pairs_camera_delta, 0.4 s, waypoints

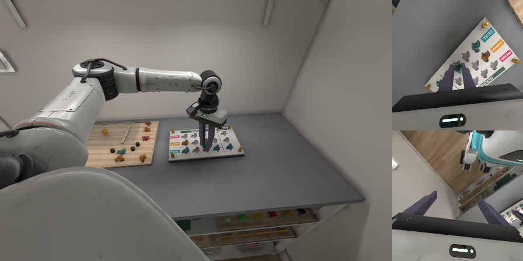R 321 131 2, 0 78 63, -73 -43 53, 128. L 42 55 612, 0 78 63, -84 -34 42, 23. Base. Head 43 39. Camera 486, 0 -78 -63

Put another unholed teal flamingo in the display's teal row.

R: position x=+0 y=+0 z=+0 | L: position x=+3 y=+3 z=+4 rotation rx=+0.0 ry=+1.2 rz=+1.0 grip=-23 | base forward=+0 left=+0 turn_left=+0.0
